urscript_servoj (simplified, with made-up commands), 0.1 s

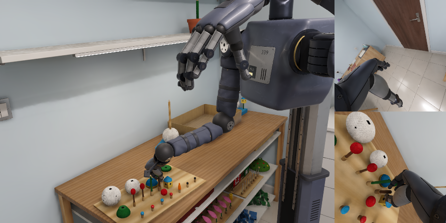R joints 5 2 -14 80 -39 -93 67, 414 -282 830, -34 -19 -92, 50 -87 0, 6, tips 15 32 124, 15 63 125, 6 44 75, -10 40 66, -22 39 60. L joints 90 72 -50 114 82 -98 37, 471 351 1398, 0 0 -100, -100 0 0, 96, tips 15 12 123, 21 -106 124, 4 -106 125, -13 -107 122, -28 -104 102. Torso joints 893. Camera 694 764 1489, -29 -91 -30, -95 32 -5
right: servoj([0.0857, 0.0368, -0.2484, 1.3967, -0.6723, -1.6288, 1.1684])
right: rq_move(238)
right: set_thumb([0.015, 0.032, 0.124])
right: set_index([0.015, 0.063, 0.125])
right: set_middle([0.006, 0.044, 0.075])
right: set_ring([-0.010, 0.040, 0.066])
right: set_little([-0.022, 0.039, 0.060])
left: servoj([1.5624, 1.2610, -0.8653, 1.9839, 1.4289, -1.7125, 0.6455])
left: rq_move(0)
left: set_thumb([0.015, 0.012, 0.123])
left: set_index([0.021, -0.106, 0.124])
left: set_middle([0.004, -0.106, 0.125])
left: set_ring([-0.013, -0.107, 0.122])
left: set_little([-0.028, -0.104, 0.102])
set_torso([0.893])

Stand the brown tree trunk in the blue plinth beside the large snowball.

right: servoj([0.0888, 0.0477, -0.2632, 1.3851, -0.6582, -1.6277, 1.1851])
right: rq_move(251)
right: set_thumb([0.015, 0.035, 0.124])
right: set_index([0.015, 0.059, 0.125])
right: set_middle([0.007, 0.043, 0.075])
right: set_little([-0.021, 0.039, 0.060])
left: servoj([1.5623, 1.2626, -0.8649, 1.9829, 1.4299, -1.7123, 0.6436])
